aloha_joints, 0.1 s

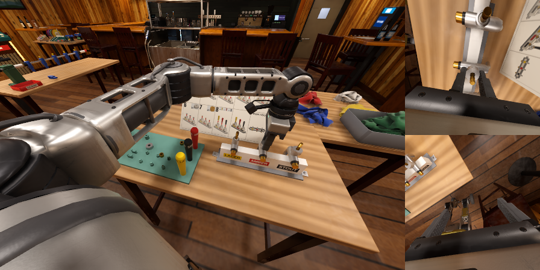R joints 119 61 -88 106 113 -112 50, 377 -281 311, 0 0 -100, 0 -100 0, 110. L joints 90 17 -90 77 90 -91 165, 503 52 117, 0 1 -100, 97 26 0, 29. Torso joints 451. Base. Head 34 42. Camera 109 47 451, 61 42 -67, 57 -82 0
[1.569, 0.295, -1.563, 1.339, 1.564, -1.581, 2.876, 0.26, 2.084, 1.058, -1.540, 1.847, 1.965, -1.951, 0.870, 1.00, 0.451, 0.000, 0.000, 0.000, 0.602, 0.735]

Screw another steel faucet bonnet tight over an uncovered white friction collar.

[1.559, 0.296, -1.552, 1.341, 1.552, -1.586, 2.519, 0.00, 2.083, 1.058, -1.540, 1.846, 1.964, -1.951, 0.870, 1.00, 0.451, 0.000, 0.000, 0.000, 0.600, 0.733]
